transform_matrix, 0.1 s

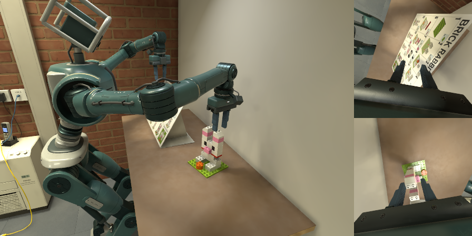R 527 -316 968, -1 1 -100, -96 -29 0, 40. L 406 163 1076, 0 0 -100, 96 28 0, 40. Base. Camera 163 -903 1287, 28 88 -39, 95 -31 0
right matrix: 0.289 -0.957 -0.005 0.527 -0.957 -0.289 0.013 -0.316 -0.014 0.001 -1.000 0.968; gripper: 0.040
left matrix: -0.281 0.960 -0.003 0.406 0.960 0.281 0.003 0.163 0.003 -0.002 -1.000 1.076; gripper: 0.040
base: 0.000 0.000 0.000

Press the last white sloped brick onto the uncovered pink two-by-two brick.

right matrix: 0.289 -0.957 -0.007 0.507 -0.957 -0.289 0.013 -0.352 -0.014 0.003 -1.000 0.987; gripper: 0.055
left matrix: -0.281 0.960 -0.003 0.406 0.960 0.281 0.003 0.163 0.004 -0.002 -1.000 1.076
